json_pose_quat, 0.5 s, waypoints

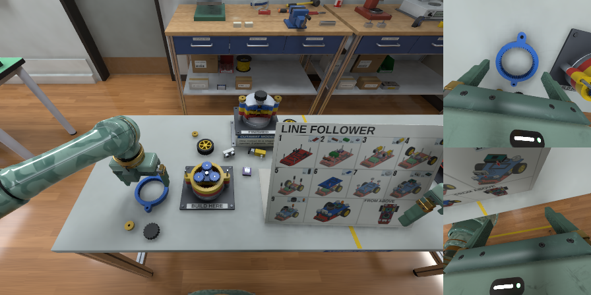R 299 -496 115, -11 0 -99, 1 -100 0, 110. L 431 228 60, 1 -1 -100, -3 -100 1, 110. Base. Head 0 50. Camera 144 0 567, 64 0 -77, 0 -100 0
{"right": {"position": [0.299, -0.496, 0.115], "rotation": [0.001, 0.998, 0.004, -0.055], "gripper": 0.110}, "left": {"position": [0.431, 0.228, 0.060], "rotation": [0.003, 1.000, -0.016, 0.004], "gripper": 0.110}, "base": [0.000, 0.000, 0.000], "head": [0.002, 0.872]}

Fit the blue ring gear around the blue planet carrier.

{"right": {"position": [0.298, -0.496, 0.115]}, "left": {"position": [0.429, 0.227, 0.018], "rotation": [0.001, 1.000, -0.011, 0.004]}, "base": [0.000, 0.000, 0.001], "head": [-0.001, 0.875]}
